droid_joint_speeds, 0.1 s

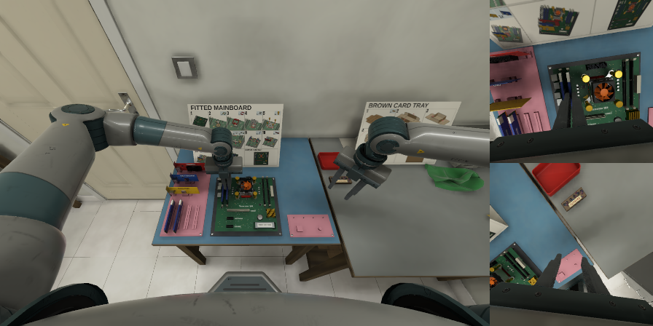R joints 86 67 -101 132 -101 80 -69, 435 -332 173, 0 0 -100, -71 -71 0, 50. L joints 79 25 -105 109 -107 75 -93, 513 72 74, 0 0 -100, 1 -100 0, 5. Torso joints 802. Base. Head 0 52. Camera 131 -2 720, 61 0 -79, 0 -100 0

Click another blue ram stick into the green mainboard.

[0.00, 0.00, 0.00, 0.00, 0.00, 0.00, 0.00, 0.61, -0.05, -0.01, -0.02, -0.05, -0.05, -0.04, -0.01, 1.00, 0.000, 0.000, 0.000, 0.00, 0.00, 0.00]
